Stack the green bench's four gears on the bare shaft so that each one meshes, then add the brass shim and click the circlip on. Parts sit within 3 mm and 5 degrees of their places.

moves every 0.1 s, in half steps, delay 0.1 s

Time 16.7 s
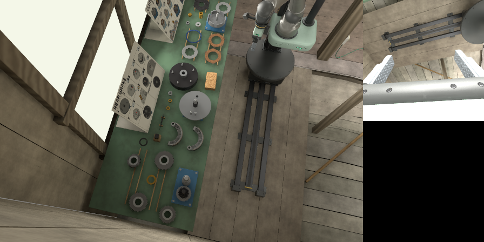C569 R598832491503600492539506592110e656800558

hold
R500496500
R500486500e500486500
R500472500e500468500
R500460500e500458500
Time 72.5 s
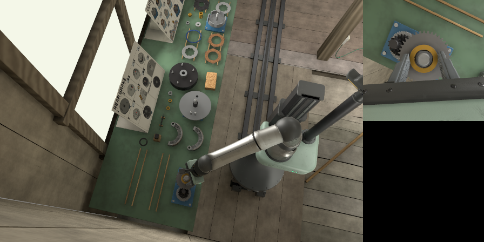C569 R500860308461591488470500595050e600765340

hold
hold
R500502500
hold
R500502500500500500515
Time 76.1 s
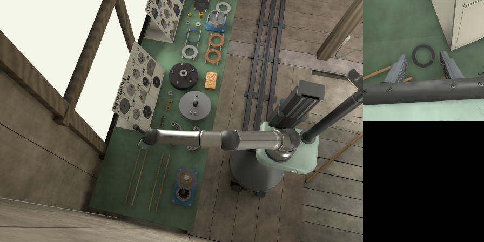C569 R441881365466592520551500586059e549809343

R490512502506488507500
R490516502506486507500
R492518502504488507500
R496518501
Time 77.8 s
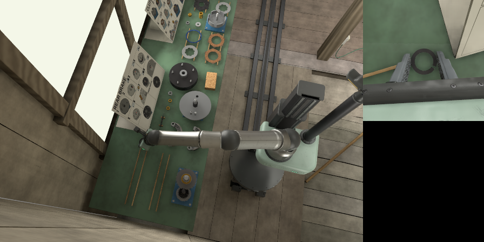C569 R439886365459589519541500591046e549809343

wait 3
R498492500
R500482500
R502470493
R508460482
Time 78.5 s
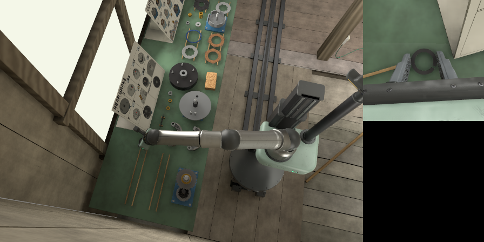C569 R439884365459589519541500591046e549808343

R523446467500492500500
R543434458500484500500
R556430453500480500500
R561432447500480500500
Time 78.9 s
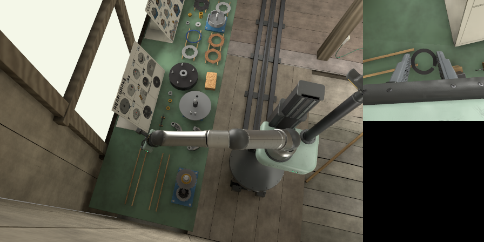C569 R445871357457589516534500594046e556798341

R562432445500478500500
R564434442500478498500
R566438442501478498500
R569444439502476500500e570444509
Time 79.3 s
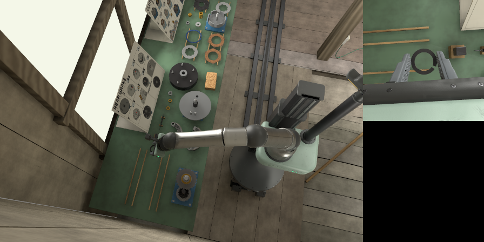C569 R459856345455589508518500598046e571782339

R572454436500474500500
R574466434498474499500
R578480426500474498500
R580490426500472498500
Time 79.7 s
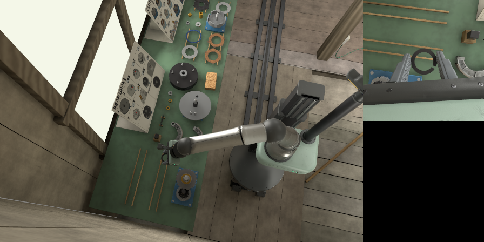C569 R476847330454589499498500600046e587771341

R580496426500472498500
R577502431500474500500
R569518437500476500500
R555532449500480498500
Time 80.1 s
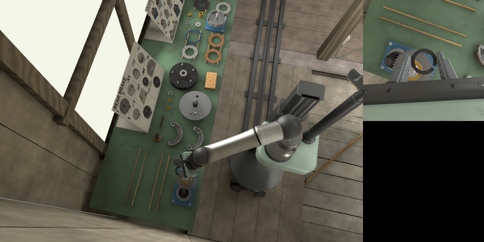C569 R493847314455589490477499597046e601765342

R533536469500488498500
R512528489
R502518500
R500506500
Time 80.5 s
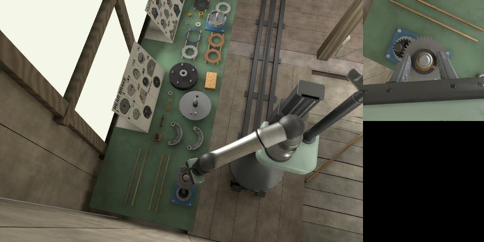C569 R499854308457589486470500595046e603764342

hold
hold
R498516500500500502500
R498530500499500502500
R498532499
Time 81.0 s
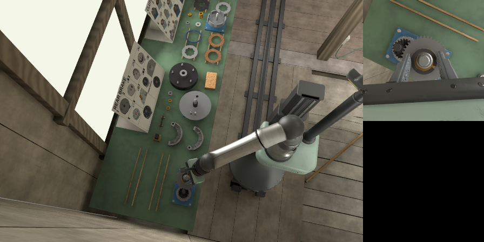C569 R499854308456589486470500595046e602764342

R500522500
R500518500
R500512500
R500508500
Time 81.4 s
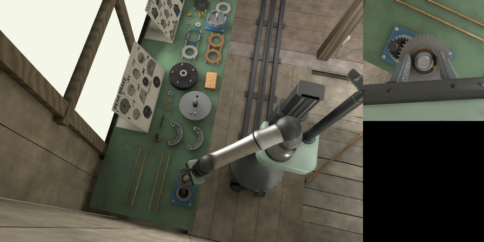C569 R499861308456589486470500595046e600765341

hold
hold
R500504500
R500502500
R500500500
hold
R500498500
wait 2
R500498500500500500515
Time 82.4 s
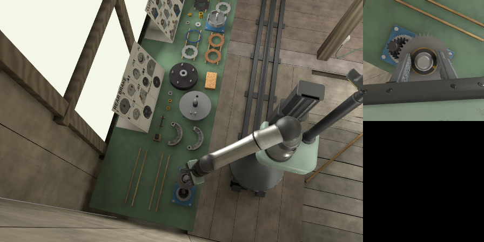C569 R499861308456589486470500595046e600765341

R500498500500500500512
hold
hold
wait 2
R500478500
